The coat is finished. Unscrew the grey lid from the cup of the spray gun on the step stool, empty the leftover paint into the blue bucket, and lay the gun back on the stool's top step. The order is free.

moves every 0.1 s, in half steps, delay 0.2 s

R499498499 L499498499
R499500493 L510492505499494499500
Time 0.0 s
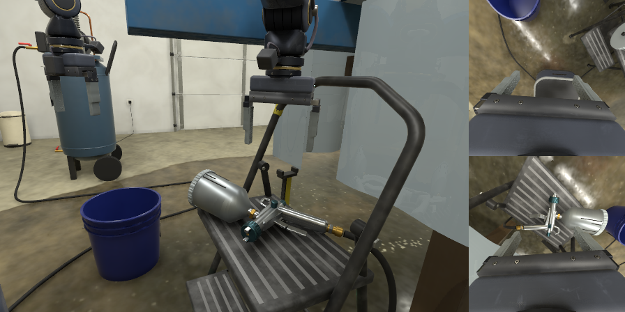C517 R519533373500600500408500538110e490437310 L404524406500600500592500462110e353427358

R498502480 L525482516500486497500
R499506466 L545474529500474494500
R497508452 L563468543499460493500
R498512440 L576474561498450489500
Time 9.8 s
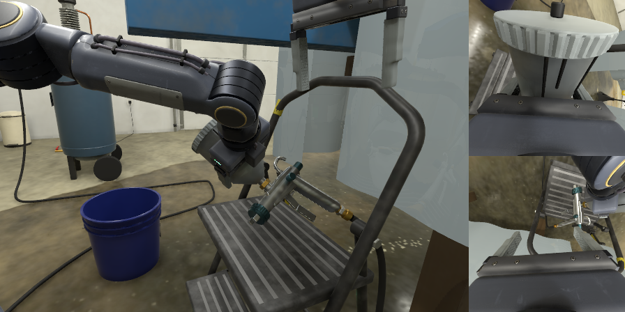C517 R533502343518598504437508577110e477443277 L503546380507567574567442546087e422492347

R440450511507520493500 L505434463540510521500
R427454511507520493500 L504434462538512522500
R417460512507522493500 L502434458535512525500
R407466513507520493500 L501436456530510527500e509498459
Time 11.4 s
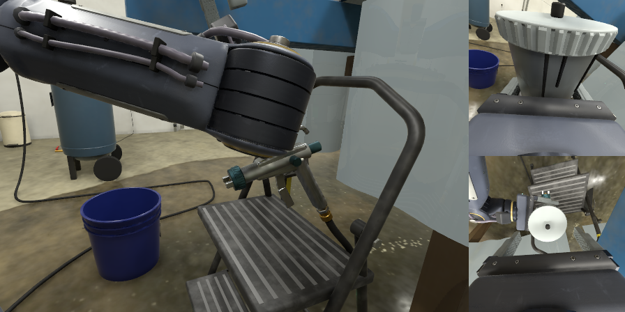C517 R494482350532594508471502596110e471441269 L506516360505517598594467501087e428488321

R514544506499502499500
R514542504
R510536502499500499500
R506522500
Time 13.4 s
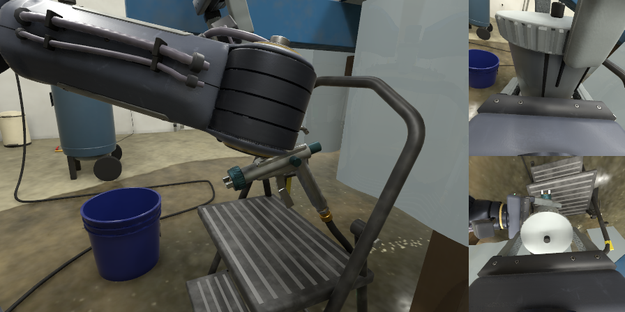C517 R499496352533594505472504596099e471441271 L506516360505518598594467501087e428489321

R501498499475422493500
R500496500469406493500
R500496500465396491500
R497498500465398491500
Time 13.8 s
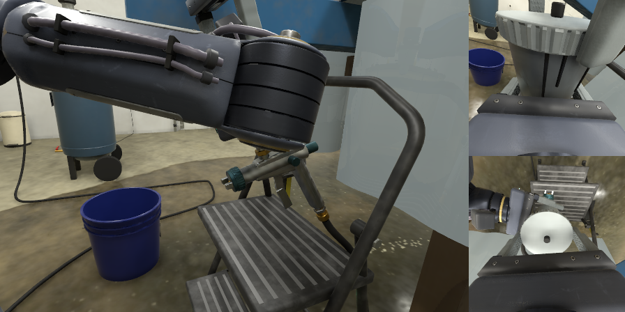C517 R498496352532594506447513583099e471441271 L505516360499520598594467507087e429491319

R497498500466404492500
R497498500466406492500 L497496497
R497498500469408493500
R497498500468406491500
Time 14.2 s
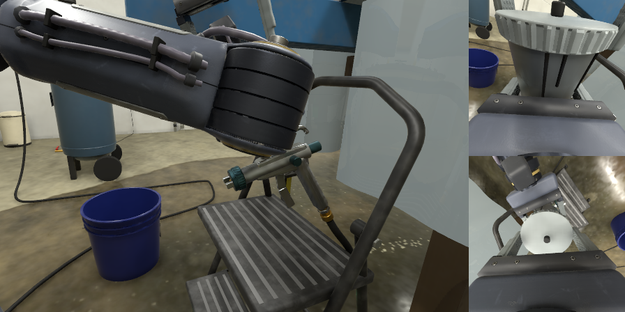C517 R499496352533594506407531520099e472441270 L506516360506518598594466501087e428488321

R497498500468406491500
R497496500468406491500
R497496500468408491500
R496498501468406491500
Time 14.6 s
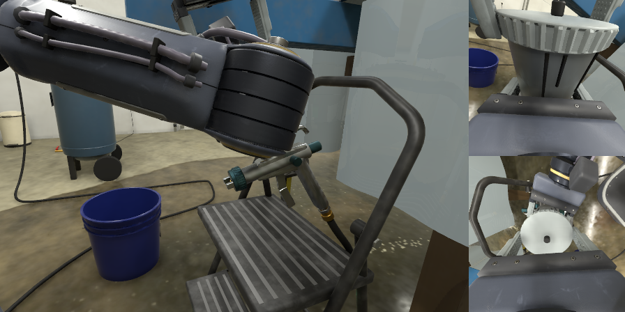C517 R499496352532595506419531450099e472441270 L506516360506518598594465501087e428488321

R496498501468406491500
R497498500471406491500
R497498500471408491500
R497498500471406491500
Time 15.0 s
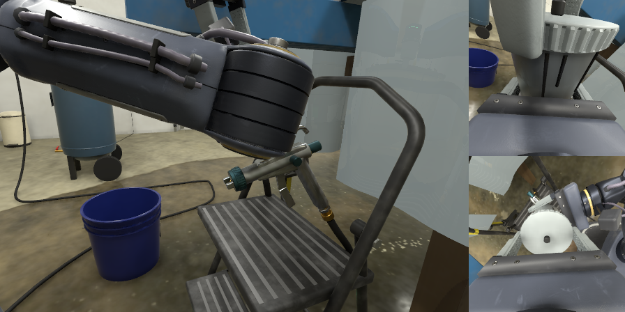C517 R499496352532595505473514405099e472441271 L505516360505517598594465501087e428488321

R496498501469406493500
R494498500469408493500
R496496498471408494500
R495494497475424496500
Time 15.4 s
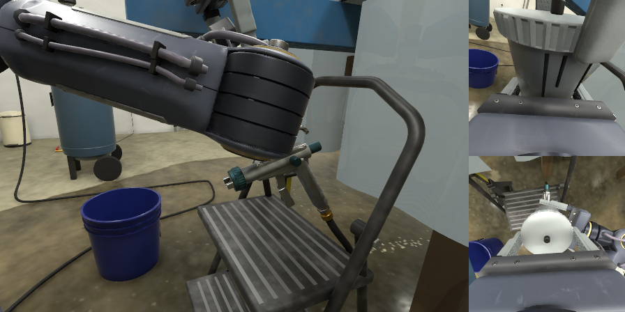C517 R499496352533594505540491409099e472441271 L506516360505517598594466501087e428488321

R493490498480444496500
R493492498487470498500
R496496498496490498500
R496498498500498500500 L497494500500500503500
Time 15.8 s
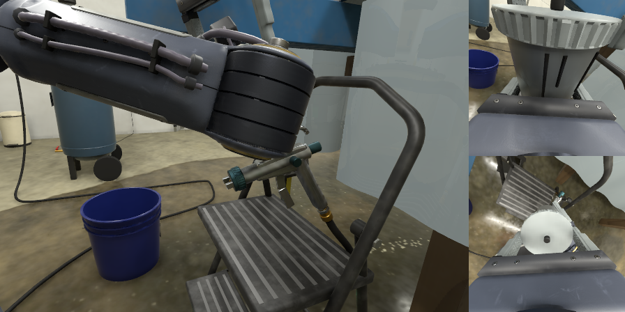C517 R498495352533594506582475448099e472441270 L506516360505517598594467501087e428488321

hold
hold
R493492498
R490482498
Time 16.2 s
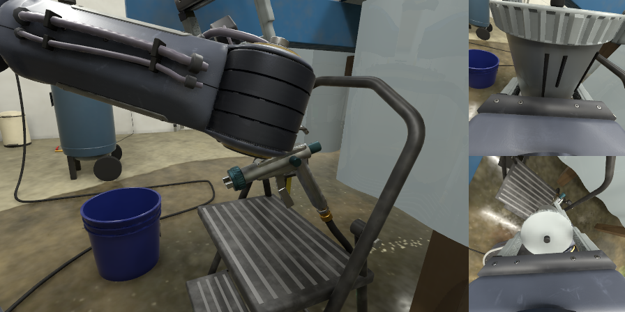C517 R498494352533594506584473452099e472441270 L506516360505517598594467501087e428488321

R488472495
R489466491 L496498501
R495476486501502501500 L487508509502502496500
R501488480500502503500 L476520521502506490500
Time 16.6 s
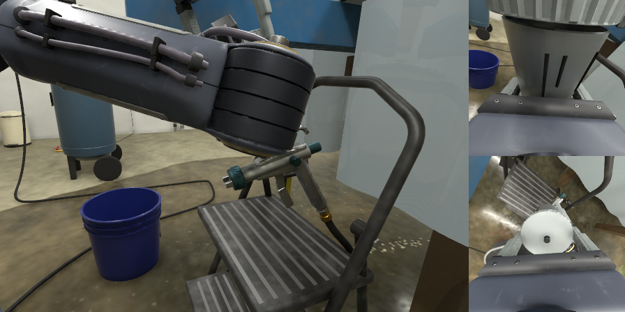C517 R497491352533594506584474452099e472441270 L506516360505518598595468501087e428488321

R506498476498502504500 L468526531499508487500
R509502474500504506500 L464526535499510487500
R510506472501504504500 L460522539499510487500
R512506471501504504500 L455520540498508486500
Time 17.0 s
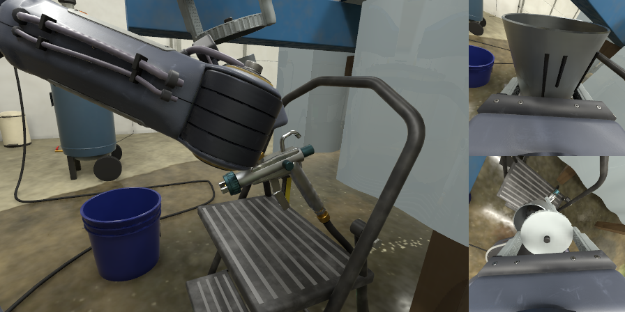C517 R497488348531595506584475452099e471441267 L502520364511517598592461496087e425483327

R512510471500504506500 L449516545497508484500e460470557
R513514472500504506500 L446512548495510486500
R513518475500504506500 L442506552495510486500
R513520475500504506500 L437500553495510488500
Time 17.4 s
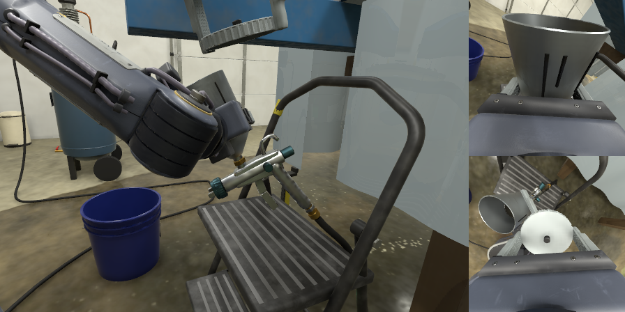C517 R500490342527596505583479449099e470441262 L493526373522517596586450489087e417475339

R513522478500504506500 L435494553494510490500
R512524481500504506500 L433488554494510490500
R511526485500504506500 L433484554495510491500
R511530488500504506500 L435480553493508493500
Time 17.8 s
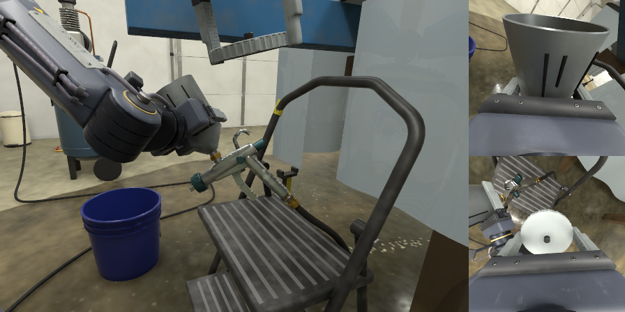C517 R503495337523597504583483447099e469441259 L481527385532519593580442485087e404467350

R510532491500504506500 L435476553495508494500
R510532491500504506500 L434472556495508494500
R510534494500504506500 L434470556495506494500
R509534498500504506500 L436466554495506497500
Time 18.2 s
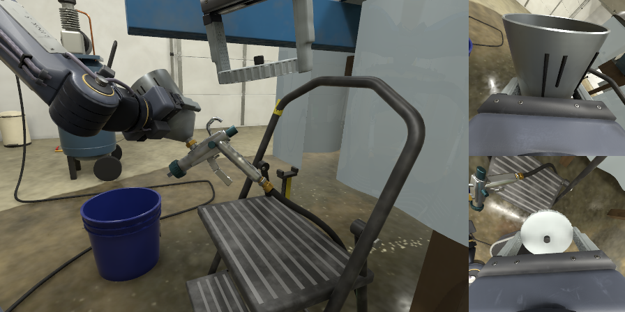C517 R506502334519598503582486444099e468441259 L467524397541522589575437481087e386459358

R507536499500504506500 L437466553496506498500e409482515
R508536500501504504500 L437464553496506496500e404492519
R508538503501502504500 L437462556495506497500e403496514
R507540505501502504500 L437460556496504498500e405498507
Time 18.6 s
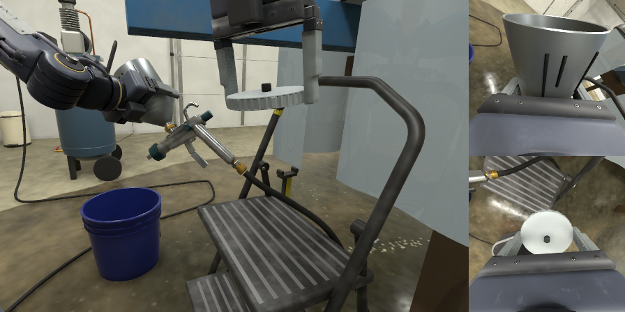C517 R509510334514599502581490442099e469441261 L454518409546526585573435480087e366453361

R507540505500504503500 L439460555499504499500e417498497
R507542505498504504500 L439458557499504499500e421498487
R507544507498502504500 L440458559497504500500e430496482
R508544509501502504500 L441460558497504500500e439498482
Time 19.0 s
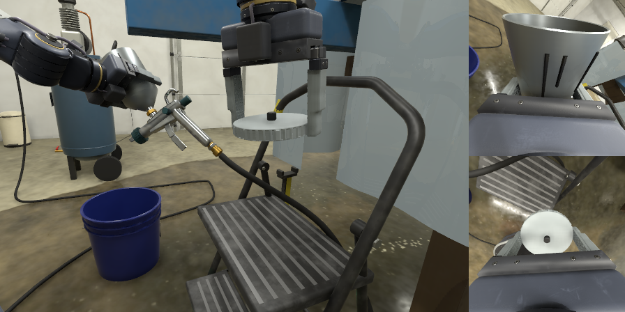C517 R511519335511599502579493440099e471441265 L441511421550528582573435478087e346452363

R506546510501504504500 L438458560497504500500e446498481
R505548512500504503500 L440460559497502500500e460496476
R506550513500502503500 L441462560497502500500e476492476
R508554515500502503500 L441464563499504501500e486492478
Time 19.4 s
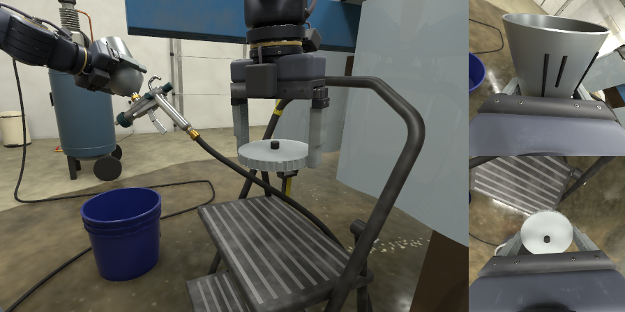C517 R513529337507600501578495438099e475442271 L428504433553531579573436477087e333452358

R508556517501502504500 L441466566499504501500e495490483
R506560519501502504500 L442472565499502501500e514488485
R506562519500502503500 L444476566499502501500
R507568520500504503500 L444482569497502503500e546488497
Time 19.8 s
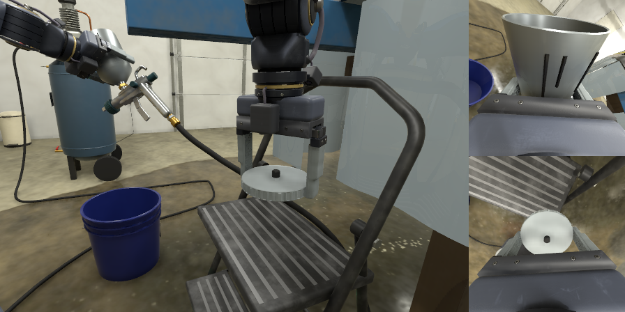C517 R514541341504600501577497437099e479444280 L416498447555534576574437475087e329450354

R506574524500502503500 L446494572496502501500e540502518
R504574526500502503500 L449518569493502501500e529516536
R506574524 L458534564494502500500e517526549
R506568522501502501500 L469554555493502501500e510534556
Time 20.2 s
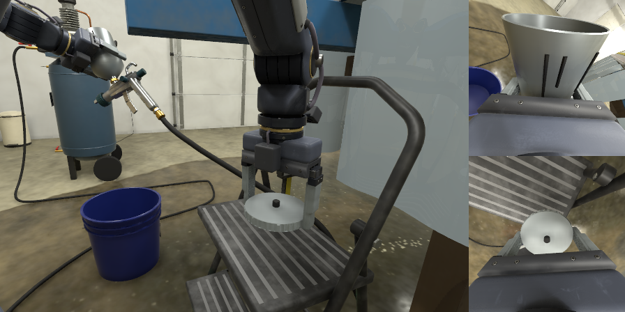C517 R516556345502600500576499435099e486449291 L405497461556538574575439475087e337448353

R503560519e532536536 L481570541492502500500e504540558
R502550514500500500500e533536525 L490578531490502498500e501544555
R501540510 L497582521492504497500e500544551
R502532509 L504584513490504495500
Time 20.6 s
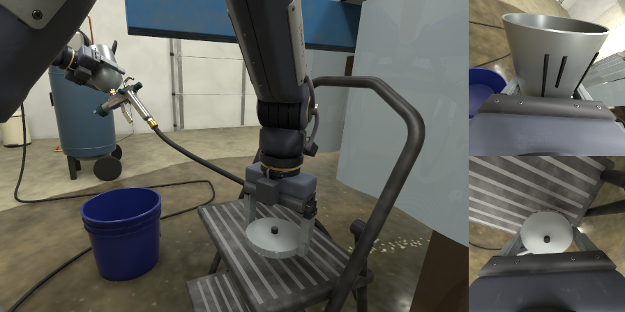C517 R517572350500600500575500434099e493457301 L399508473557542570575438476087e339454364

R503526506 L511588506489502497500
R500522503 L513584502489502497500
R499520501 L514580498490504495500
R500516500 L512570495490502495500
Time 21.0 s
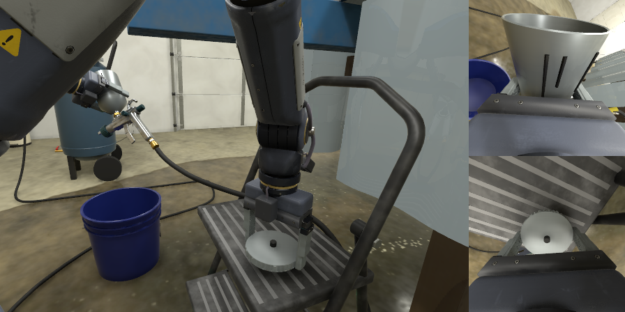C517 R517580353500600500576500435099e496462305 L399527477559546566574436479087e338463374

R500510500 L512556495492502497500e496538528
R500506500 L509540495495502497500e496532522
R500504500e512508495 L503526495495500497500e499522514
Re515508492 L503512495495500497500e502512509
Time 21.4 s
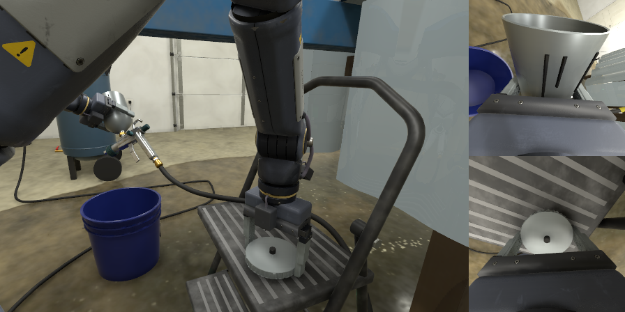C517 R517584353500600500576500434099e498464307 L402543477561549562572434481087e338472381

L502502496e505506506
R499500499 L500498497e504504504
L500496497499500496500e504502502
hold
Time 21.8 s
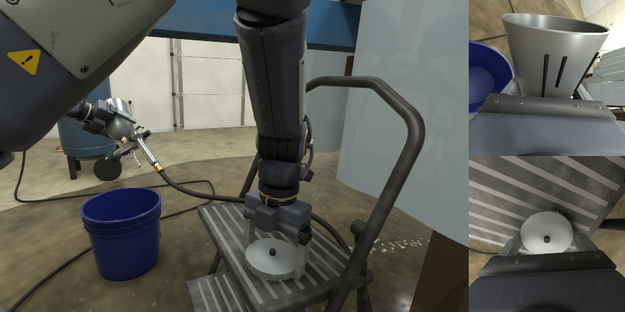C517 R517584353500600500576500434099e499465306 L403548477562550560572432482087e337475383

L499496496499500499500
hold
R499500499500500500514
L502502496496498496500
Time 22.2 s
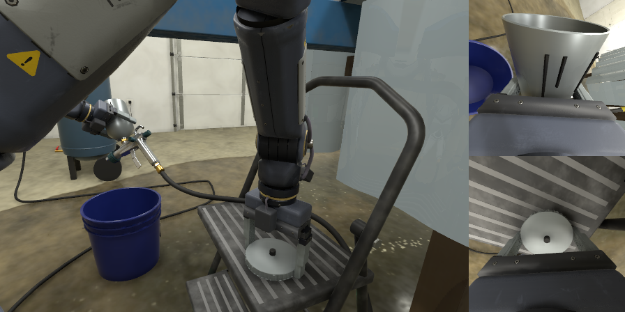C517 R517584353500600500575500434099e499465306 L403548477563549560571432482087e337476383

L505512493492498491500
L510524491485498486500
L512532489483498483500
R500500500 L516538488480498480500
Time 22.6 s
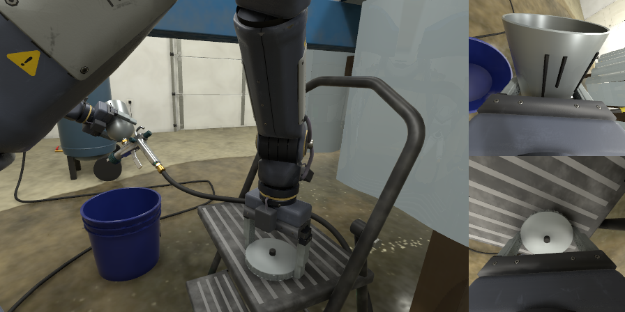C517 R517584353500600500575500434099e499465306 L404550477564549559569429485087e337477384

L513540488479496476500
L516540488477496475500
R500498500 L515540490477496475500
R501488499 L513540491477496475500
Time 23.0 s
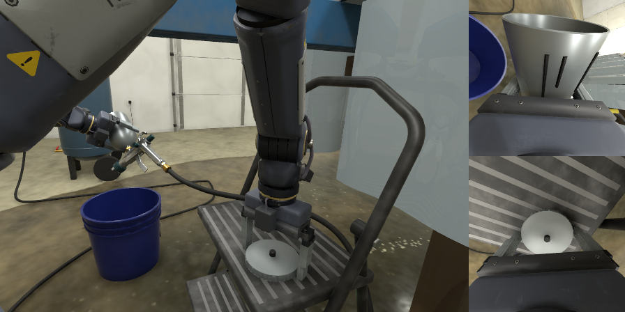C517 R517584353500600500575500434110e499465306 L407559475569548554559419496087e338483387

R502474496 L512538492479496476500e497550521
R503456492 L512538495479496476500e495552518
R505448488 L510536496479496476500
R510446478 L509536495480494475500
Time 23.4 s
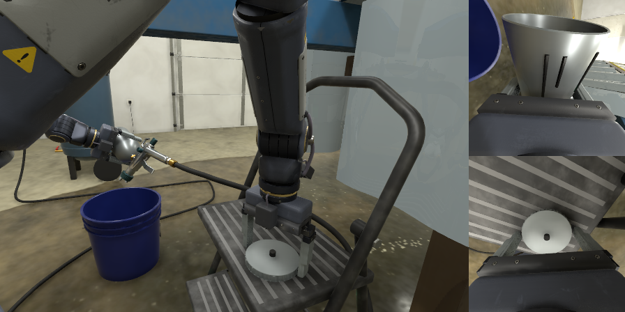C517 R518582353500600500575500434110e499464304 L410568473576544548544411511087e338492391

R513450470 L507536496480494475500
R513462470 L507536499479496473500
R513474472 L507534502479496473500
R510486481 L504536502479494473500
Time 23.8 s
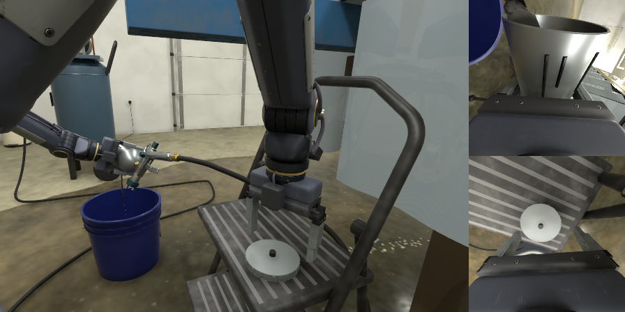C517 R520571349500600500575500434110e496458297 L412578473581537546528408526087e337503394

R505492488 L503536503480494472500
R502496493 L501536504479494470500
L501534504479494470500
L501532504480494472500
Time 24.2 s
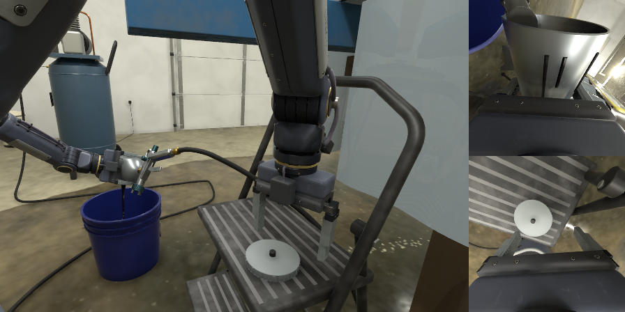C517 R522567344500600500575500434110e495456292 L413587474585530544511409540087e339516396

L498528504483494475500
L497520505484494476500
L496514504489496478500
L497508503490496482500
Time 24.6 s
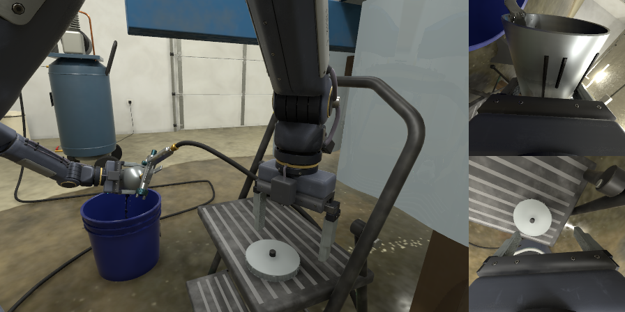C517 R522567344500600500575500434110e495456292 L414595475587522544496414550087e341529396

L497502503
L499494501495498488500
hold
hold
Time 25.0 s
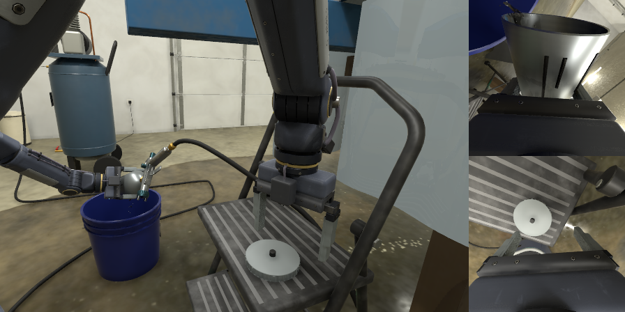C517 R522567344500600500575500434110e495456292 L414599476587518545489417554087e343535396

hold
hold
hold
hold
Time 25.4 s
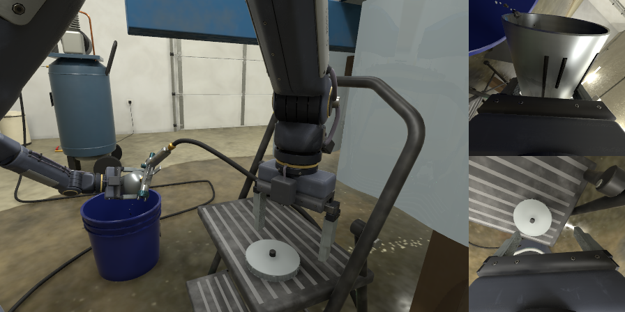C517 R522567344500600500575500434110e495456292 L414599476588517545489417554087e343536395

hold
hold
hold
hold
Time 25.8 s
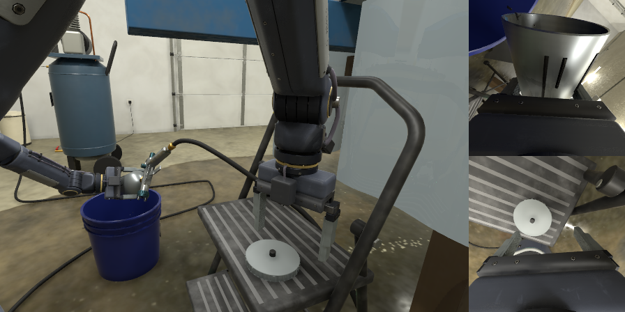C517 R522567344500600500575500434110e495456292 L414599476588517545489417554087e343536395

hold
hold
hold
hold
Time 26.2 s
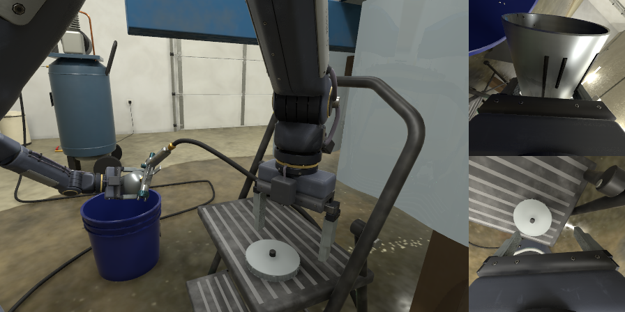C517 R522567344500600500575500434110e495456292 L414599476588517545489417554087e343536395

hold
hold
hold
hold
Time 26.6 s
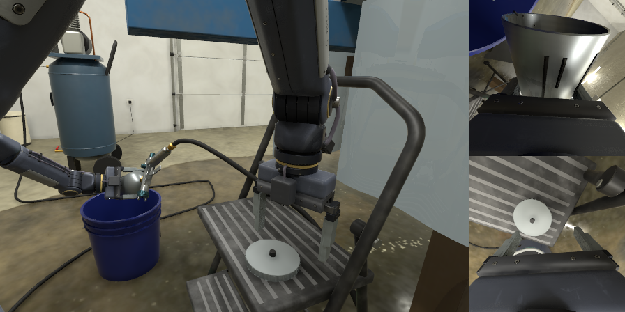C517 R522567344500600500575500434110e495456292 L414599476588517545489417554087e343536395

hold
hold
hold
hold
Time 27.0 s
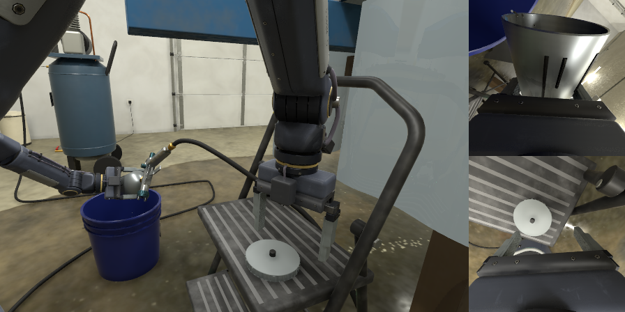C517 R522567344500600500575500434110e495456292 L414599476588517545489417554087e343536395

hold
hold
hold
hold
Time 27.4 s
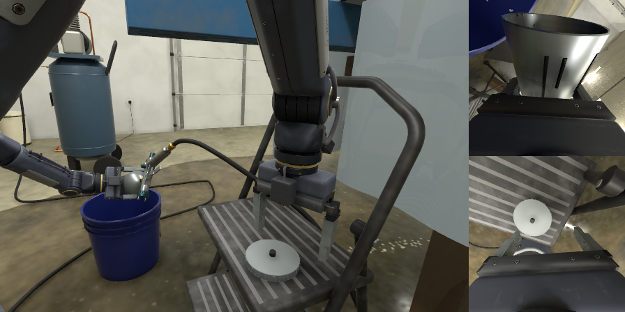C517 R522567344500600500575500434110e495456292 L414599476588517545489417554087e343536395

hold
hold
hold
hold
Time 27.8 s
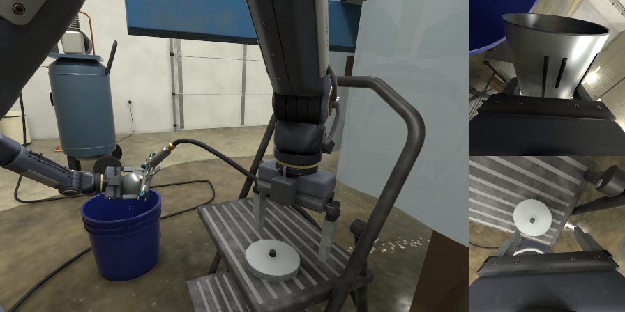C517 R522567344500600500575500434110e495456292 L414599476588517545489417554087e343536395

hold
R500498497 L500486497500498497500
L500480494507498505500
L500472494515498514500
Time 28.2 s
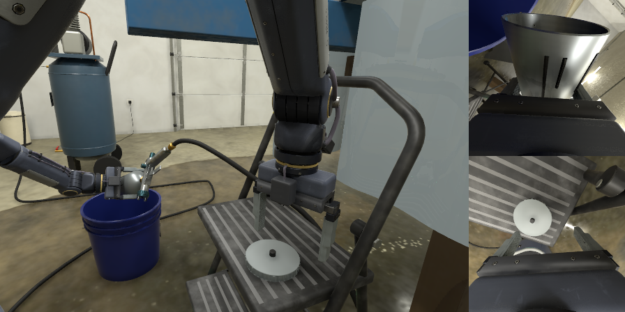C517 R522567344500600500575500434110e495456292 L414599476588517545489417554087e343536395

L502472493523498523500e477454502
R500498500 L503468495527500530500e476450500
L500466494529500533500e479448500
L500462492529498533500
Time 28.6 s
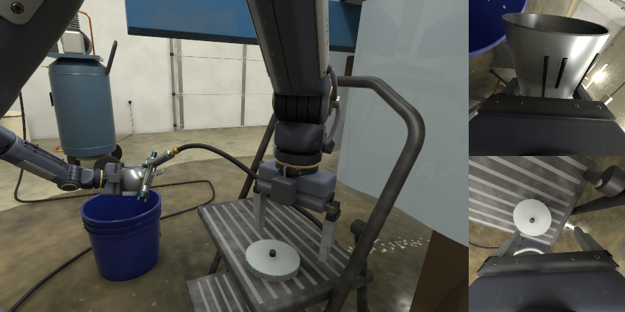C517 R522567344500600500575500434110e495456292 L414595476585522549499410543087e340527396

R499498499 L504462483527496530500
L516460470517496522500
L528466453509496516500
L539466444504496513500e517446498
